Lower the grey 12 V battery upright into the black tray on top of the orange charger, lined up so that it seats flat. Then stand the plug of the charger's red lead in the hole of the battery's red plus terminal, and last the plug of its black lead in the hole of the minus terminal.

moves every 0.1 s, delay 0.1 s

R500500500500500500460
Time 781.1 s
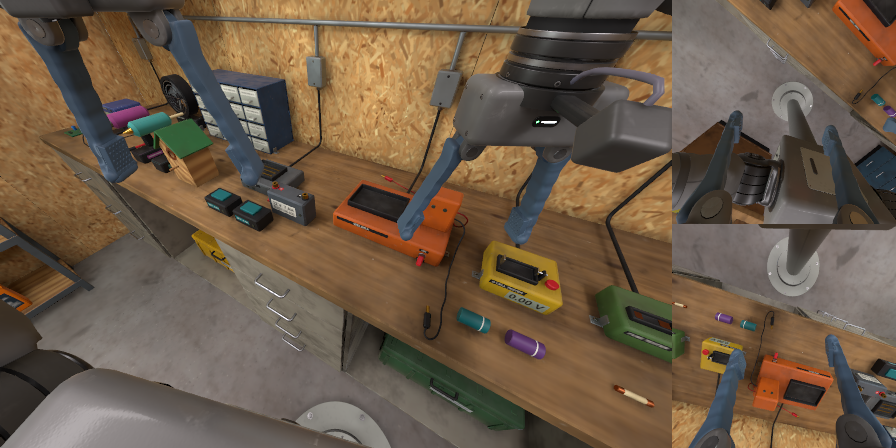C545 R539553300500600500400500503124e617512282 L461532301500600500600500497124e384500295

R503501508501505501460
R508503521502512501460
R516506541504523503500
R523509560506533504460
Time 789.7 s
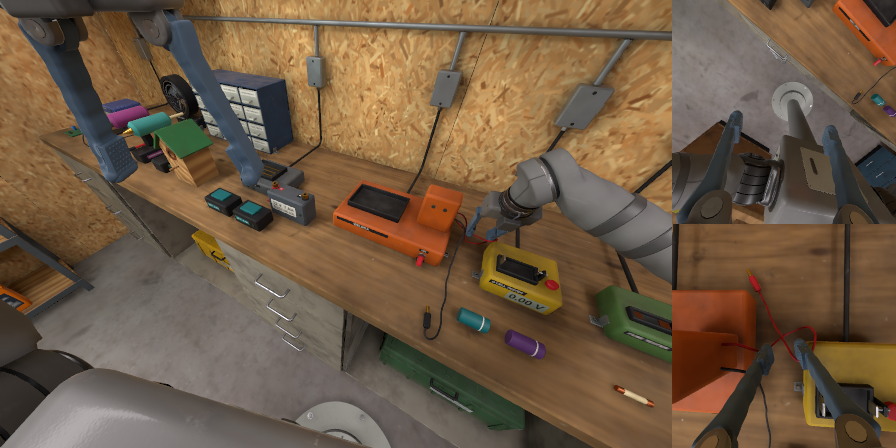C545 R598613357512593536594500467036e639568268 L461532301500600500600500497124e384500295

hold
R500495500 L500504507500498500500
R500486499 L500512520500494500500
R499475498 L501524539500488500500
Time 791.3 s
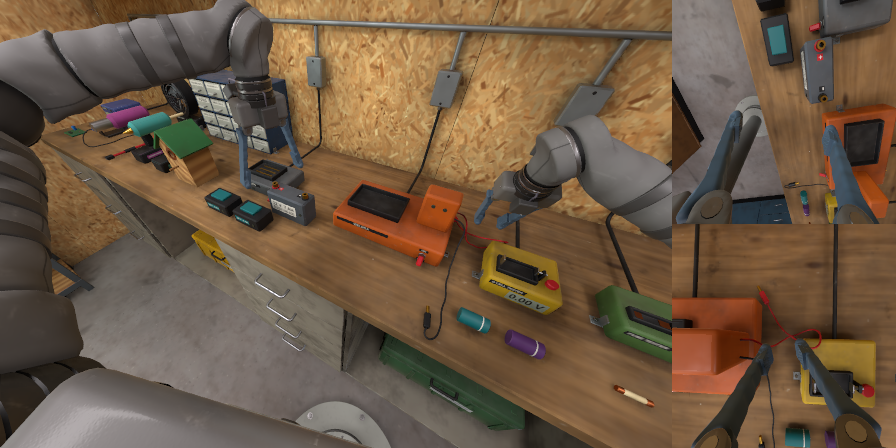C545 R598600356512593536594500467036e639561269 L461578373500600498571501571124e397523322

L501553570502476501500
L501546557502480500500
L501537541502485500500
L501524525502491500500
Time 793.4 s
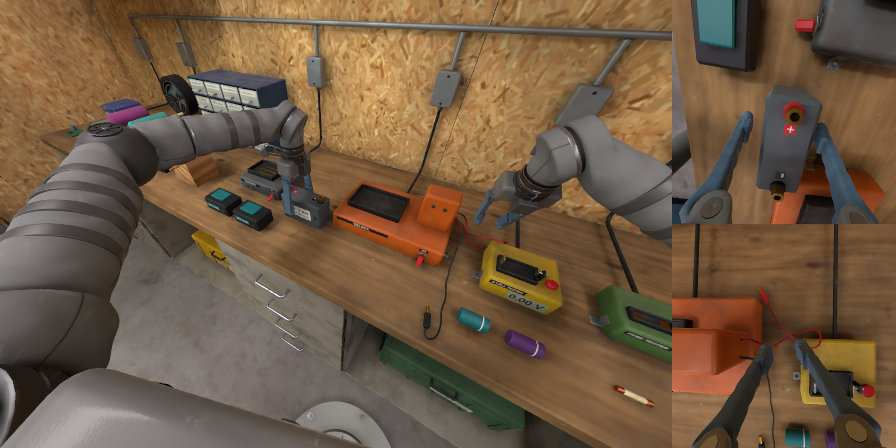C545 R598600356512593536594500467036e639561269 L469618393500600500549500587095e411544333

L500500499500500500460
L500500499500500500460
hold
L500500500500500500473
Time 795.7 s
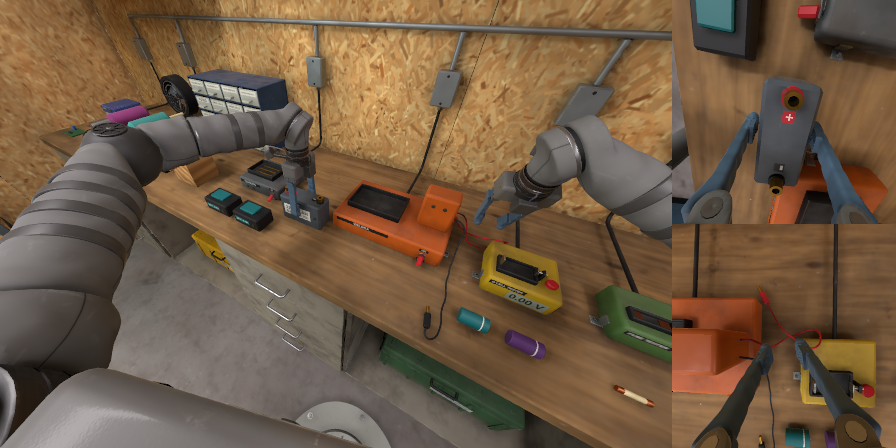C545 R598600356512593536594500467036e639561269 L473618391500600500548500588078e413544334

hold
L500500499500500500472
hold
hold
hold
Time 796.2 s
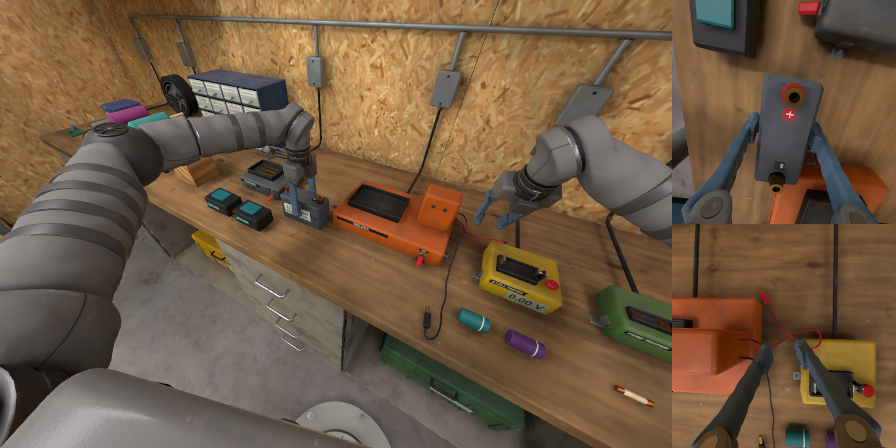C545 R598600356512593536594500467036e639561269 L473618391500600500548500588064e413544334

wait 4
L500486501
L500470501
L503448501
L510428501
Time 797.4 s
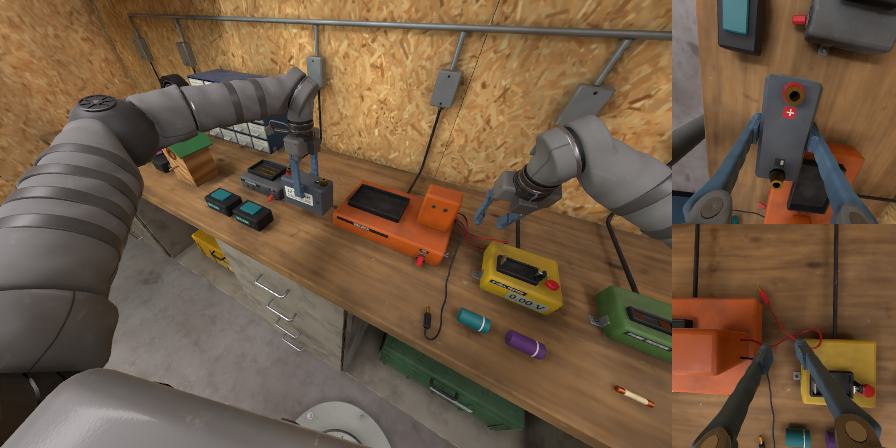C545 R598600356512593535594500467036e639561269 L481596391499600499548501588064e423531334

L575465500
L577479500501501500500
L578488500
L577494500
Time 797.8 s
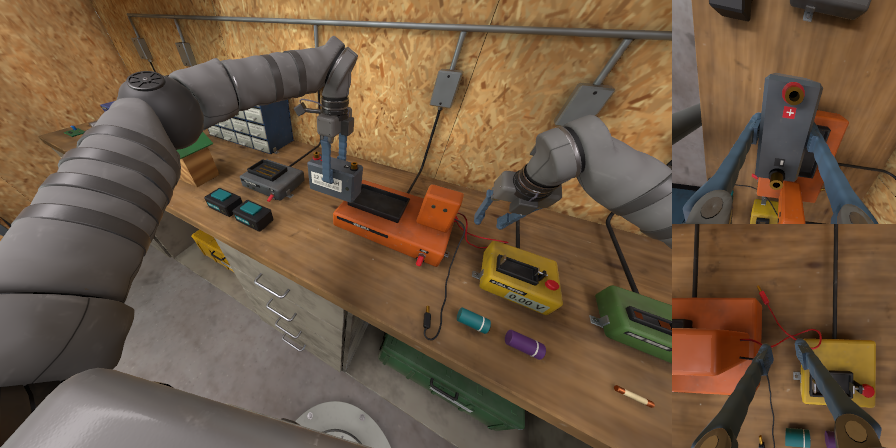C545 R598600356512593535594500467036e639561269 L504588392499600499548501588064e446528336

L573501500501501500500
L565506500
L550508500
L534507500
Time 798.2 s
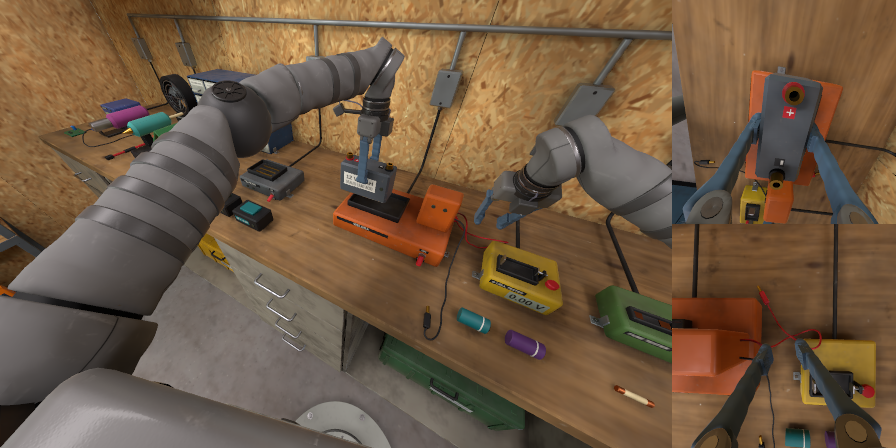C545 R598600356512593535594500467036e639561269 L526590392499600499549501587064e472532332

L517503500
hold
hold
hold
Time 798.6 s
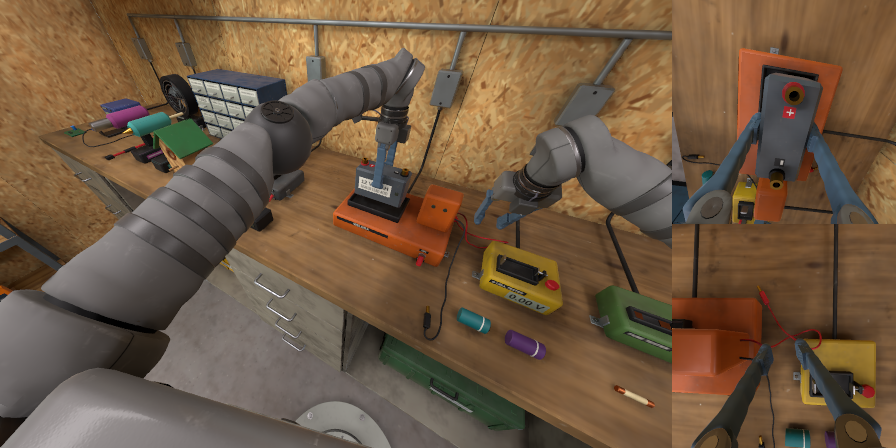C545 R598600356512593535594500467036e639561269 L533593392499600500549500587064e478535330

hold
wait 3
L499492498
hold
hold
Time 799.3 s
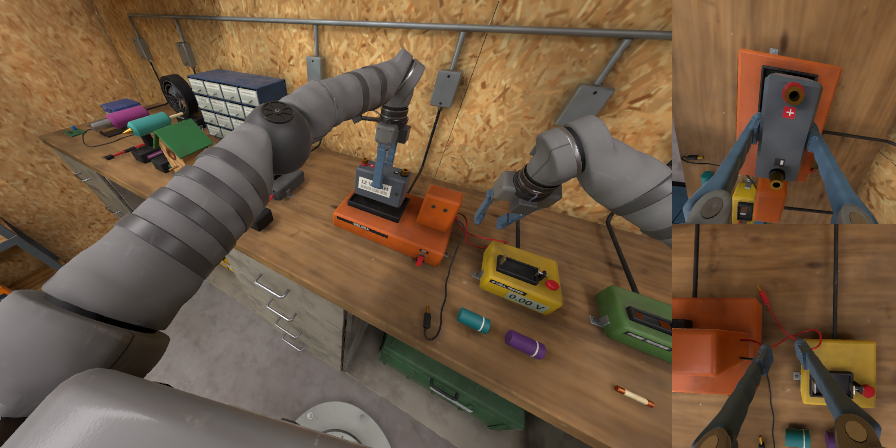C545 R598600356512593535594500467036e639561269 L533593392499600500549500587064e477535330

hold
hold
L499502500
L498509500501500501500
L498514500
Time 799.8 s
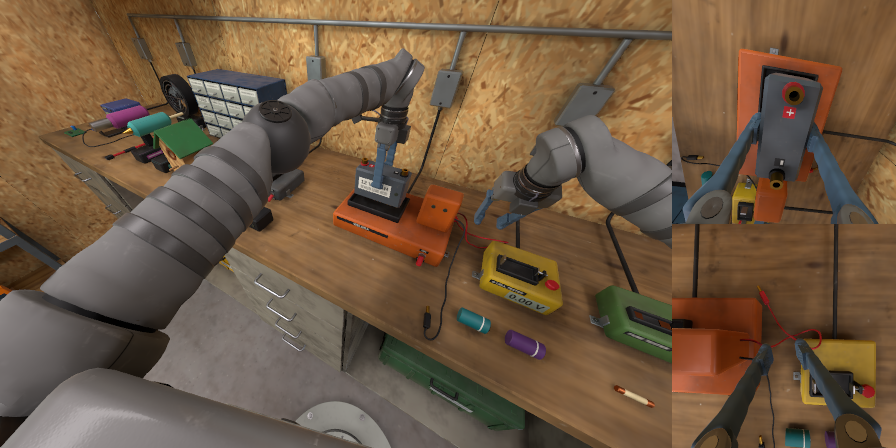C545 R598600356512593536594500467036e639561269 L533595392499600500549500587064e477535330

L499511499
L500507499
L500503499
L500500499
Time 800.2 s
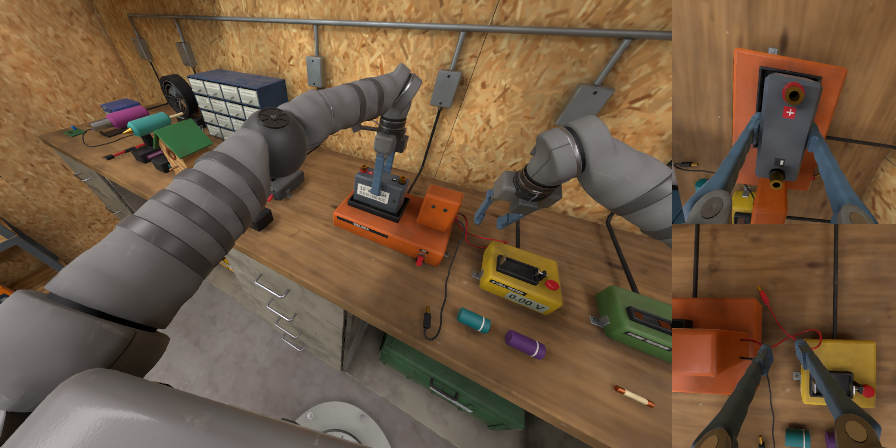C545 R598600356512593535594500467036e639561269 L533600392499600501549500587064e476538331

hold
L500495499
hold
hold
L500501499501500500531
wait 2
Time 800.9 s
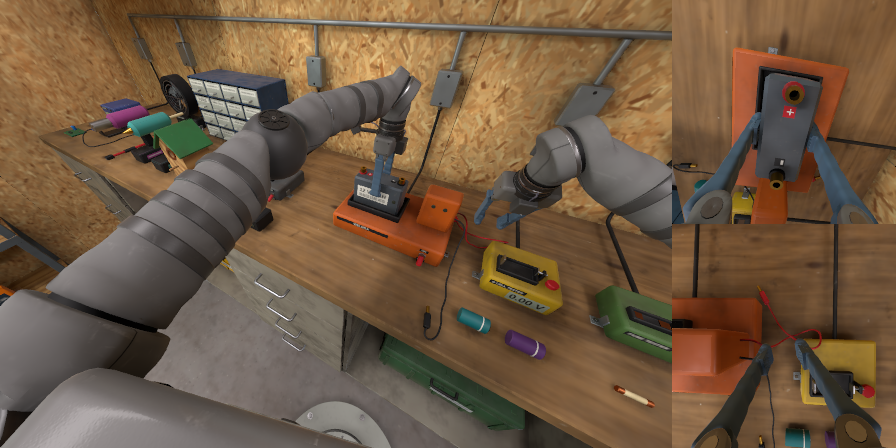C545 R598600356512593536594500467036e639561269 L532600392499600501549500587064e475538332

hold
hold
hold
R500493502499500501504 L500494500
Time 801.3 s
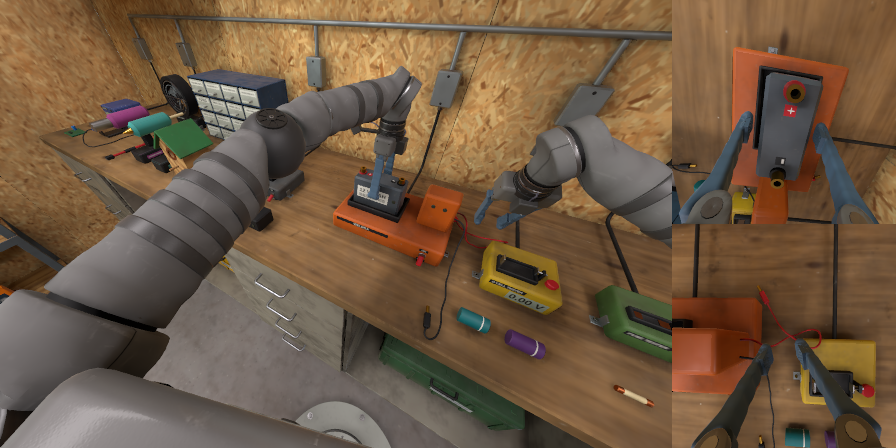C545 R598600356512593536594500467036e639561269 L532600393499600501549499587095e475538332

R500480505497501501500 L500479500502500499500
R501469518495502502500 L500461498504500497515
R502466538493503503500 L497446494506500496500
R503476554491503504500 L491448484506500496500e455466505
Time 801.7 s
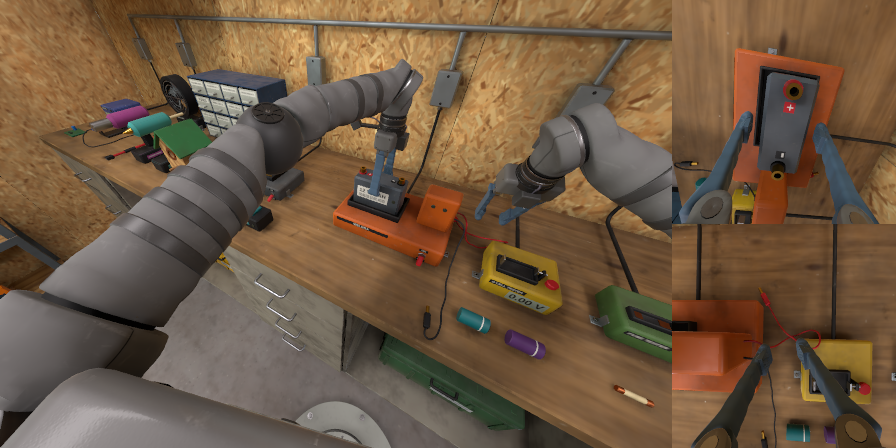C545 R598594359511594532594500466040e636556274 L532593392500600504549497587096e471532332

R503495561491503504500e459478551 L481463468e439472508
R503511561491503504500e455485549 L471481453e429482509
R503528560492503503500 L464491441
R503540559492503503500 L460495433
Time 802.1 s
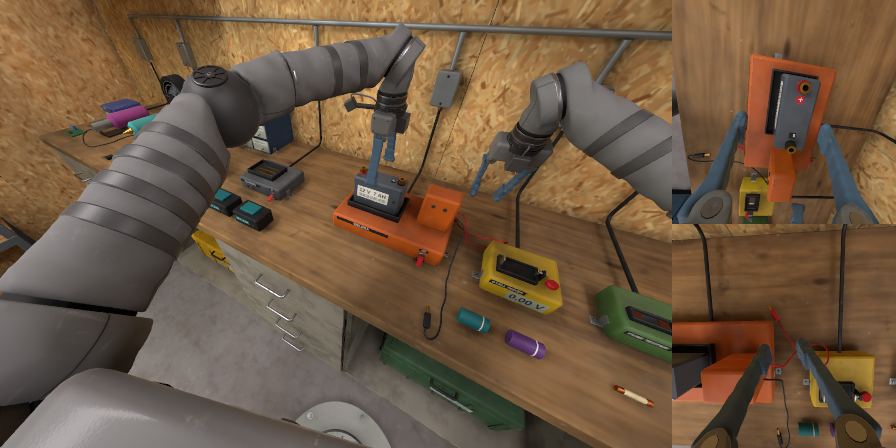C545 R599592377507597522593501463040e622550290 L527582382503600509549491587110e450524334

R503552551492503503500 L456497427
R502557540493503502500 L453498423
R502553526495503501500 L453498424
R501542515497502500500 L456499428
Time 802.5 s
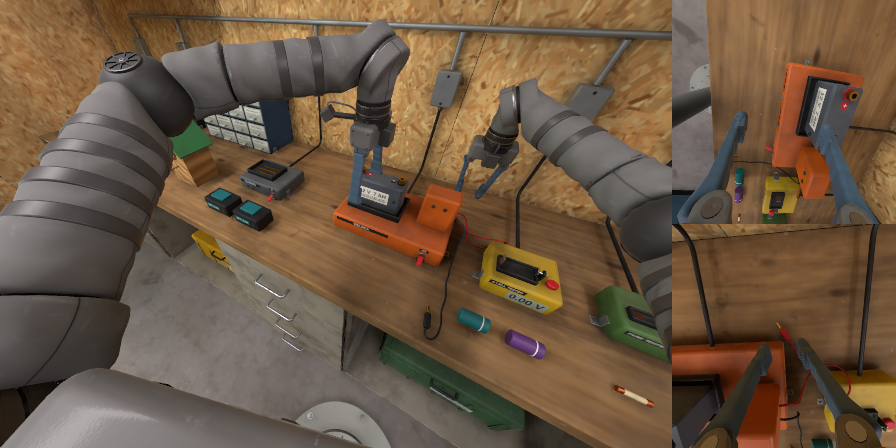C545 R599609394504599511591501460040e603553304 L512580357503599510549490586110e428522333

R501528507 L464499441
R501516503 L473500456
R500507501500500500500 L484500473
L492500486
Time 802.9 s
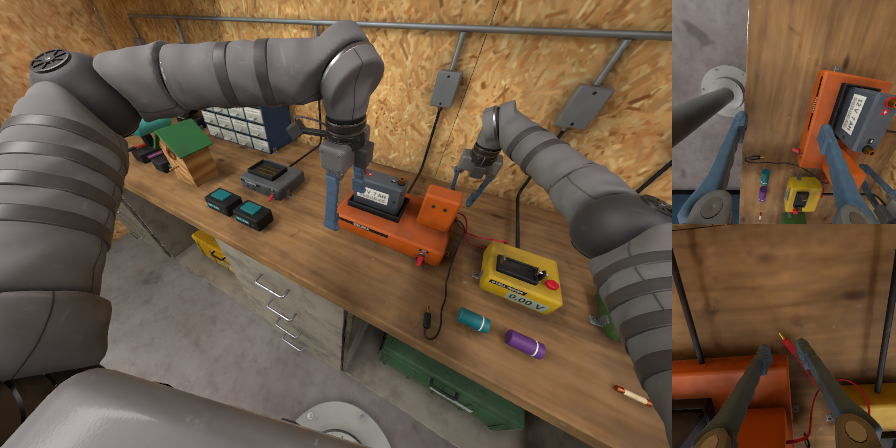C545 R599616396504599510591500459040e598556306 L502580341503599510549490587110e417521330

hold
hold
hold
hold
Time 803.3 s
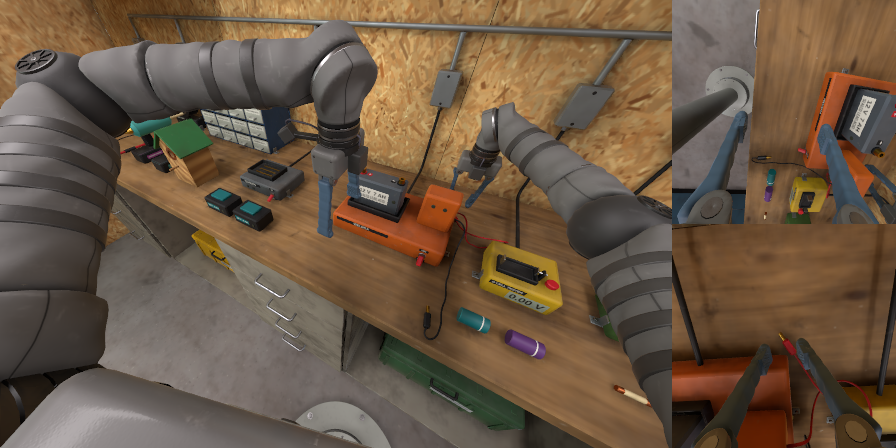C545 R599616396504599509591500459040e598556306 L501580340503600509549491587110e416521330

hold
L500501500
L501501501
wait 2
L500501500
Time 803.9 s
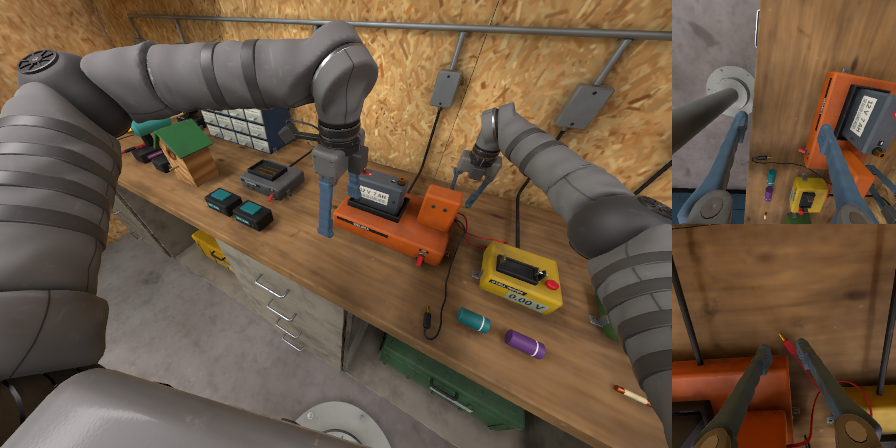C545 R599616396504599509591500459040e598556306 L502580340503600508549491587110e417521330

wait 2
R500502500 L500500500
R501512500
R501524499
R501531499
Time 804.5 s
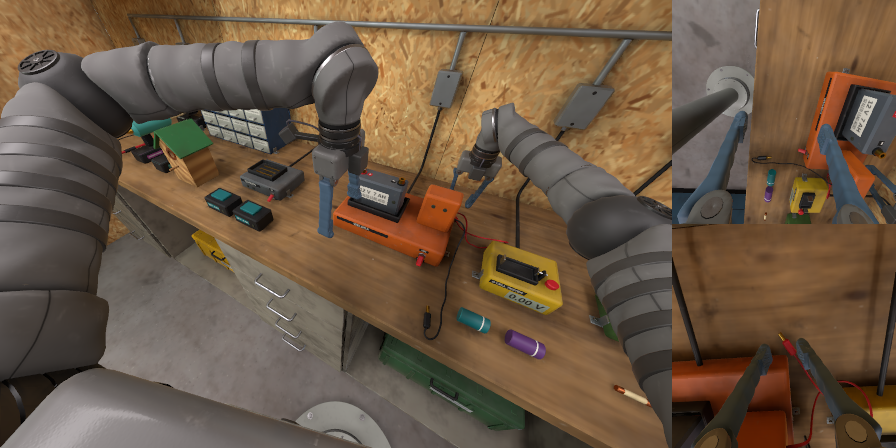C545 R600618396504599509591500459040e598558306 L502580340503600508549491587110e417521330

R501532499
R501527500
R500521500
R500514500
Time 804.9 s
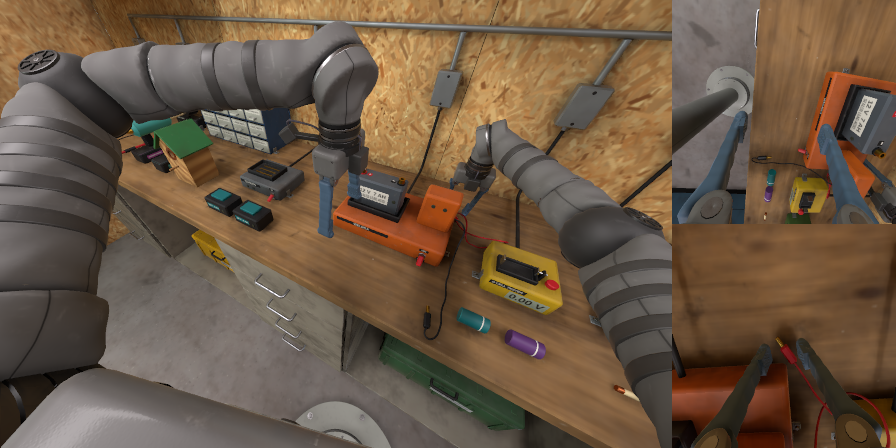C545 R600627395504599509591500459040e598562306 L502580340503600508549491587110e417521330

hold
hold
R500500500500500500460
hold
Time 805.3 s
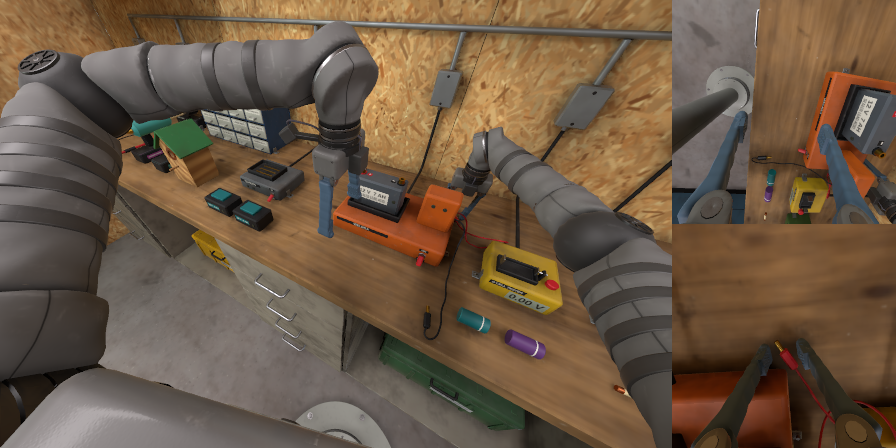C545 R600630395504599509591500459040e598563306 L502580340503600508549491587110e417521330

hold
hold
hold
hold
hold
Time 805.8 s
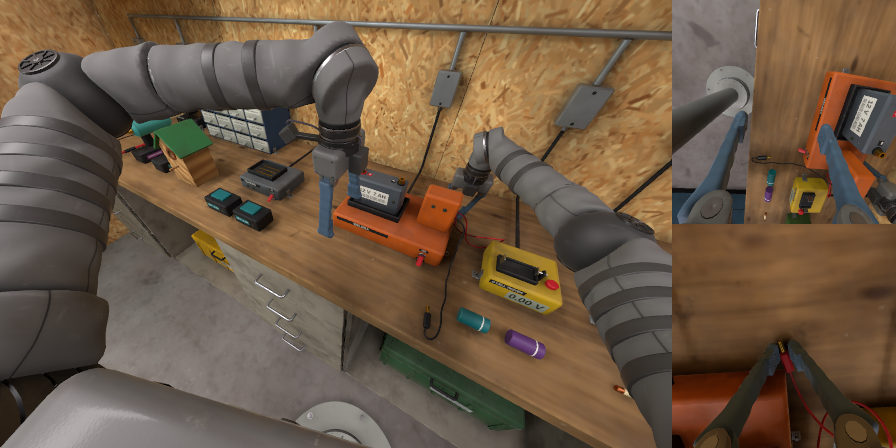C545 R601630395505599509591500459013e598563306 L502580340503600508549491587110e417521330

hold
R505498498
R513496496500502500500
R521495494
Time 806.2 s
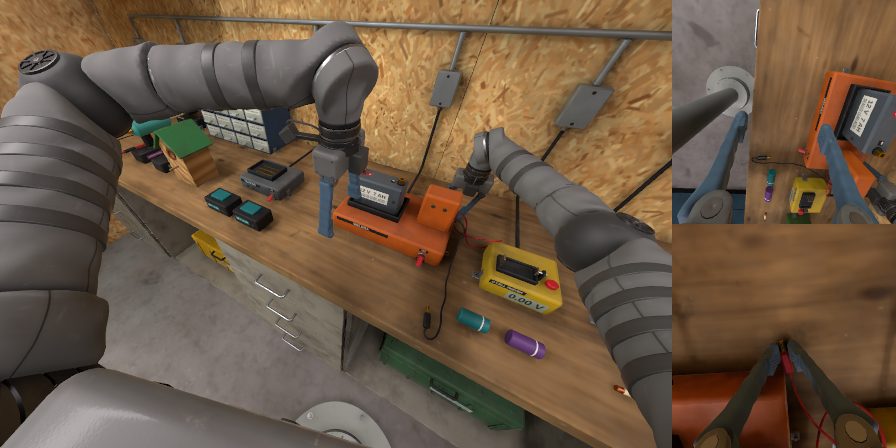C545 R601630395504599509591500459013e599563305 L501580340503600508549491587110e416521330

R527497492500502500500
R529499492500502500500
R529502492
R525503493
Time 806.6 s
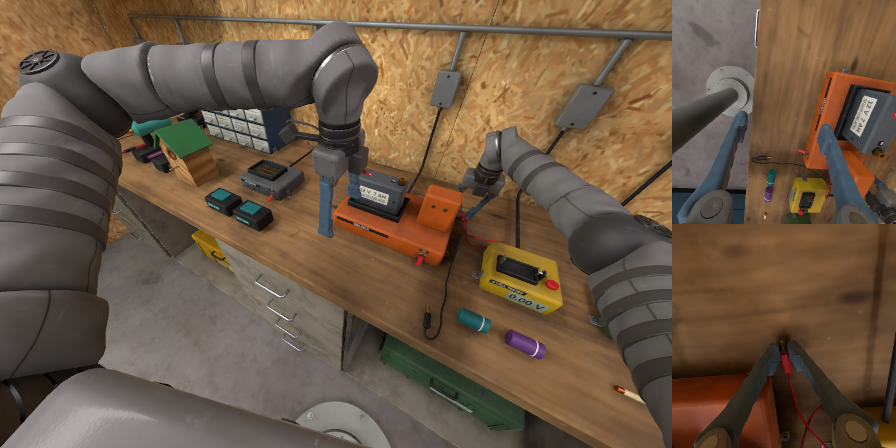C545 R610629392505599509590500457013e603563303 L502580340503600508549491587110e417521330

R520504494500501500500
R512503496
hold
hold
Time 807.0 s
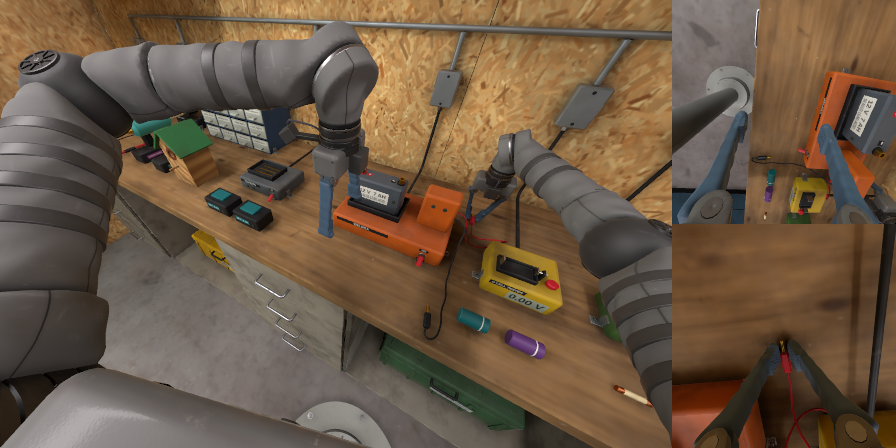C545 R615630391505599509590500456013e605563302 L502580340503600508549491587110e417521330

hold
hold
R500500500500500500523
hold
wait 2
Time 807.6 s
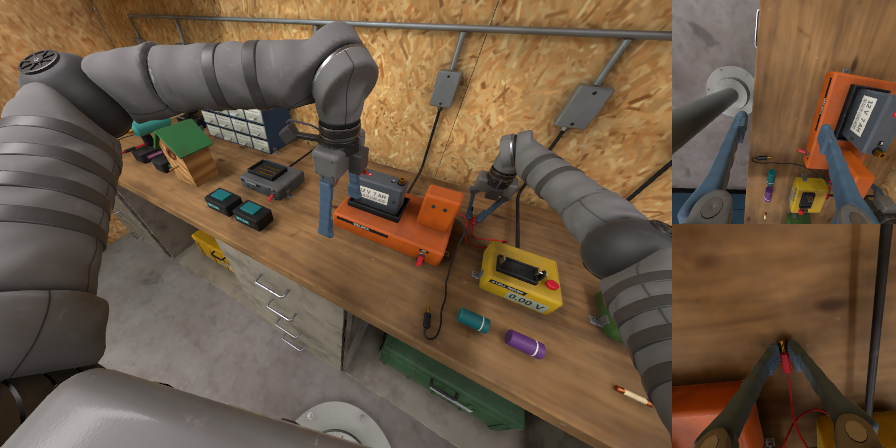C545 R615630391505599509590500456014e606563302 L502580340503600508549491587110e417521330

hold
hold
R500495500
R500485499
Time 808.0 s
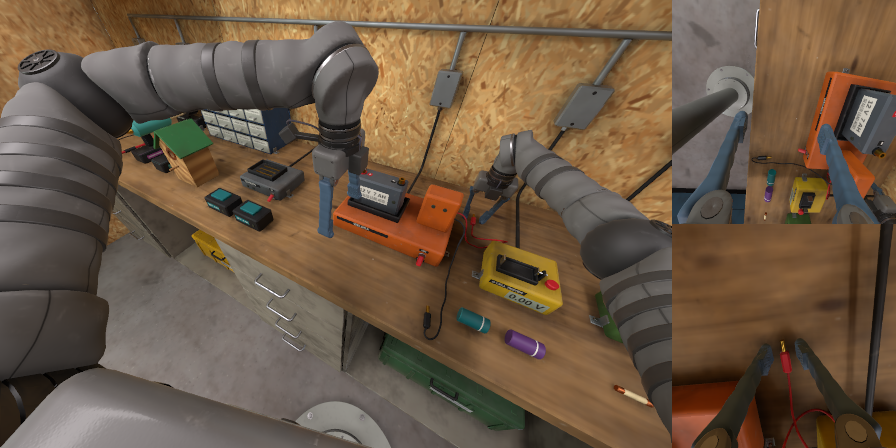C545 R615630391505599509590500456036e606563302 L502580340503600508549491587110e417521330

R500474499
R500466499
R499466499
R499472499
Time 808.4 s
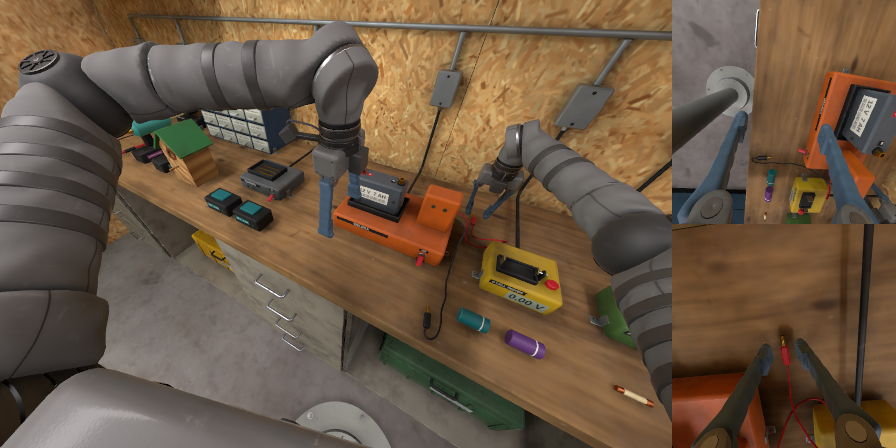C545 R615620391505599510590500456036e607558301 L502580340503600508549491587110e417521330

R499482499
R500490500
hold
hold
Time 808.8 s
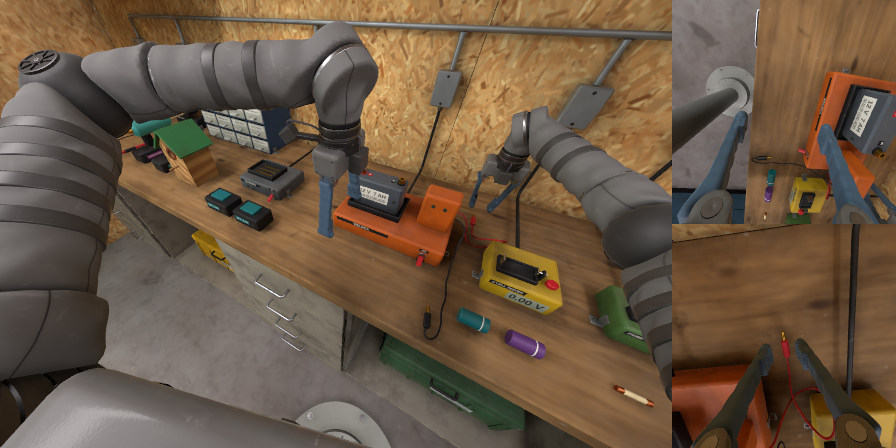C545 R615616391505599509590500456036e608556301 L502580340503600508549491587110e417521330

R500500500
hold
R500500500500499500500
R500499500501491499500
R499496499502481497500e510503493
R500494498502468494500
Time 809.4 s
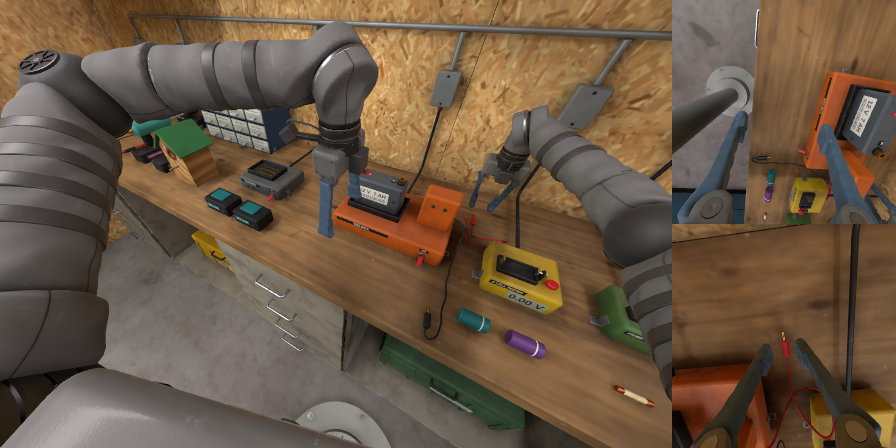C545 R615616391505599510592500460036e609556300 L502580340503600508549491587110e417521330

R499491498502458492500
R499490498502451490500
R499489498502448489500
R499489497502447488500
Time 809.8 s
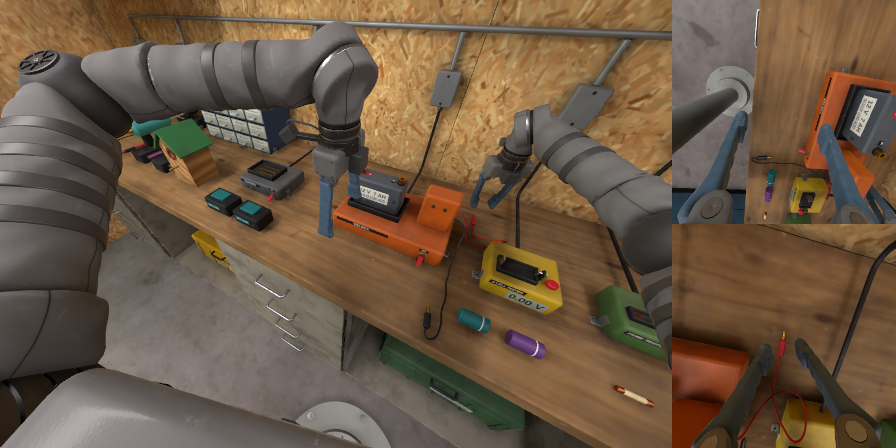C545 R615613390508599515600492503036e615555296 L502580340503600508549491587110e417521330

R498489497501446487500
R498489497501446486500
R498489496500447485500
R498492496499447485500
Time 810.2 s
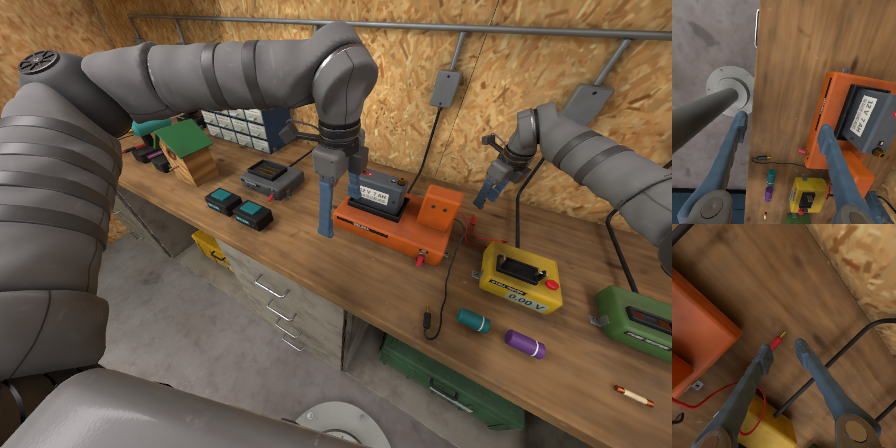C545 R614609389512597523574476562036e621553292 L502580340503600508549491587110e417521330

R498493495499448484500e515495486
R498496495498448482500e514497486
R497497495499448481500
R498499495498448480500
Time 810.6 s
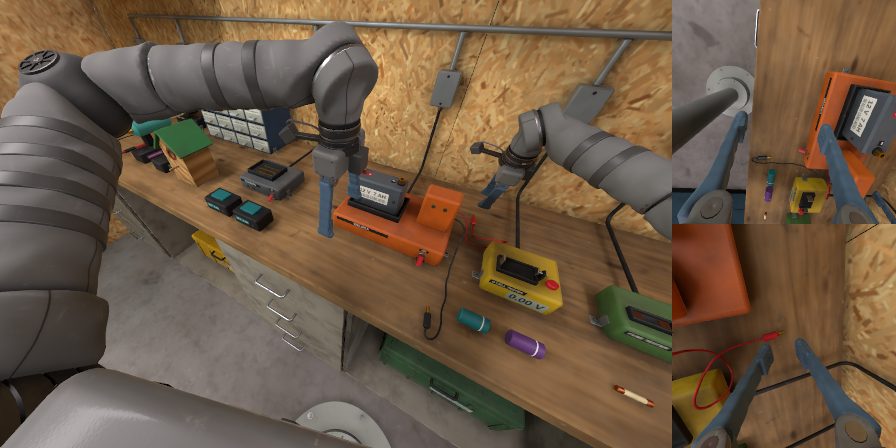C545 R614608388514595529531468589036e625551287 L502580340503600508549491587110e417521330

R498501496497448479500
R499504497497449479500
R498508498496450478500
R499511498496450477500
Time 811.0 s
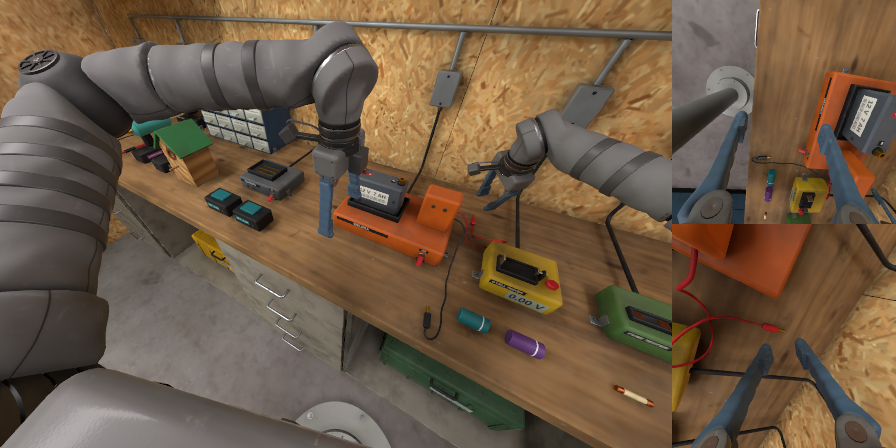C545 R613608387517592536471470591036e629549283 L502580340503600508549491587110e417521330

R499512499496451476500
R500514499496455477500
R500516500496460479500
R500515500497469483500
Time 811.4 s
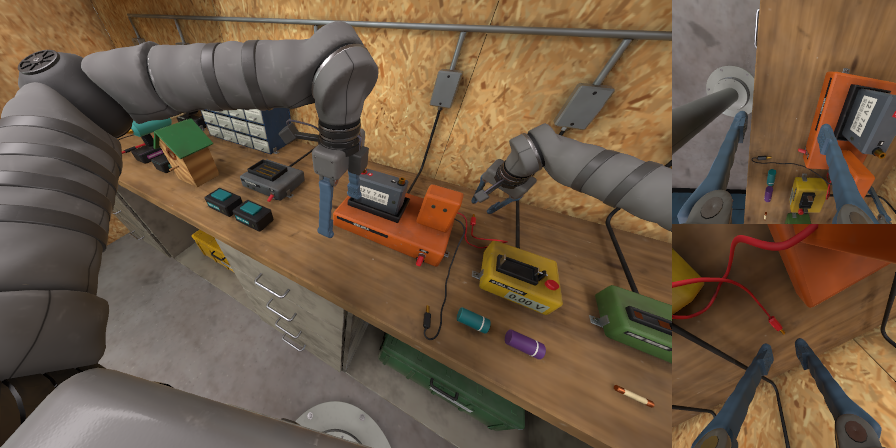C545 R613612386520588542424487564036e631549281 L502580340503600508549491587110e417521330

R500511500498478488500
R500506500499488493500
hold
hold
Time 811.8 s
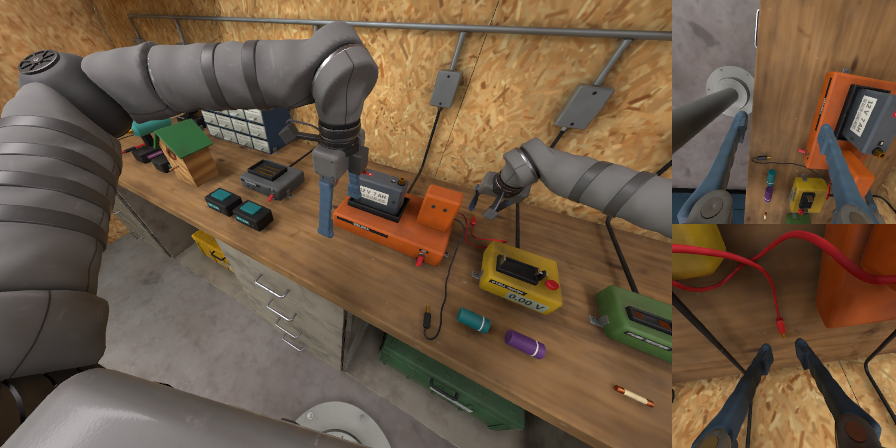C545 R613615386521587545410500543036e632549280 L502580340503600508549491587110e417521330

hold
hold
R501512501500499500500
R502523503
R503532504
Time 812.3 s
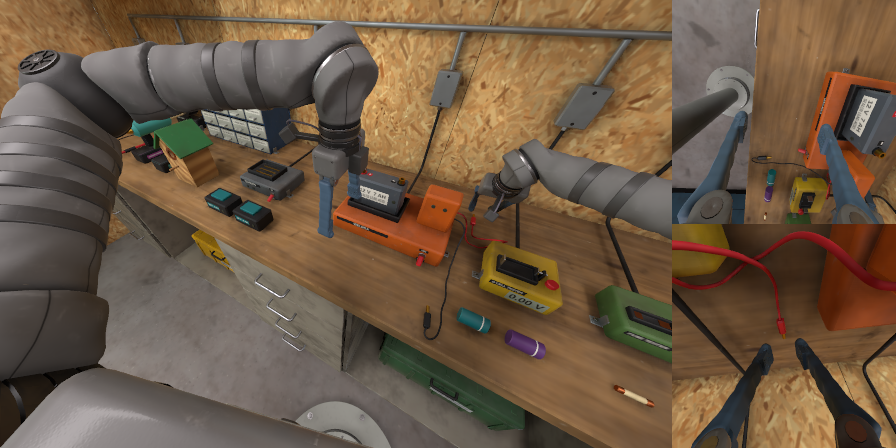C545 R613617386521587545409500542036e631550281 L502580340503600508549491587110e417521330

R502531504500499500500
R501527503
R500520501
R501513501
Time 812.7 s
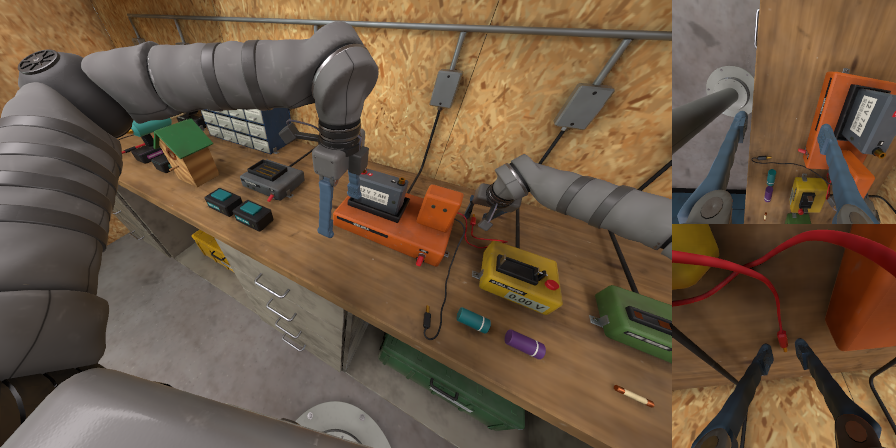C545 R614626388521587545409500542036e631555282 L502580340503600508549491587110e417521330

hold
hold
R500501500500500500464
hold
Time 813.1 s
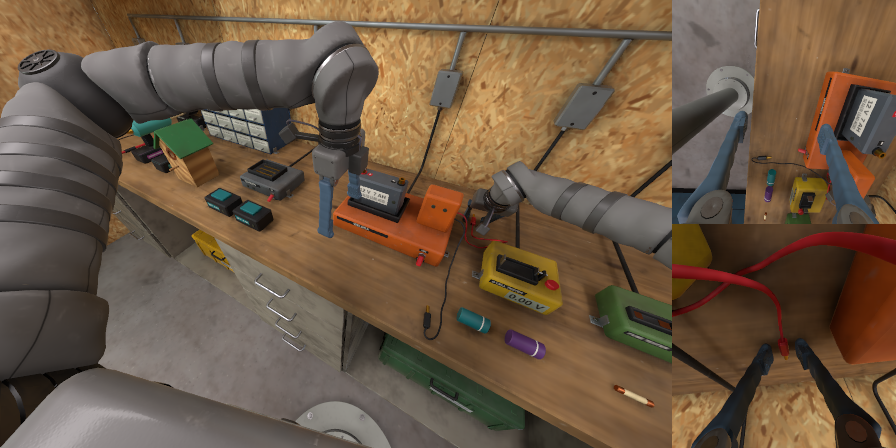C545 R614629388521587546409500541036e630556282 L502580340503600508549491587110e417521330

hold
hold
hold
hold
hold
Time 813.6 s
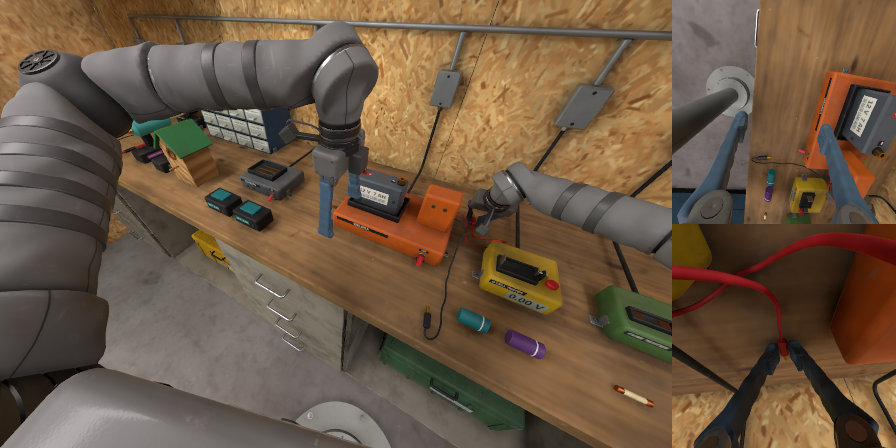C545 R614629388521587545409500541013e630556282 L502580340503600508549491587110e417521330

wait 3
R498486500
R495471501501502503500
R486451502503509511500
R476438503506516522500
